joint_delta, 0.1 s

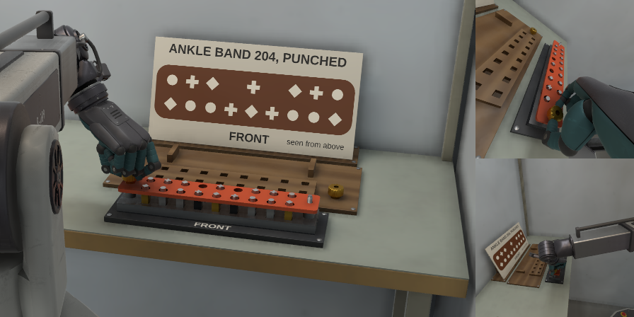R joints -36 81 193 -32 -100 121, 613 288 46, 1 1 -100, 10 -100 -1, 4, tips 17 30 104, 18 65 105, 7 32 70, -8 29 65, -17 31 57. Torso joints 696. Base. Camera -280 -465 604, 78 48 -41, 53 -84 3

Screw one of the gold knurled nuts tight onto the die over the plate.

R518504537573400674496t502511495i502488494m500500500r500500499l501499501 B500500500
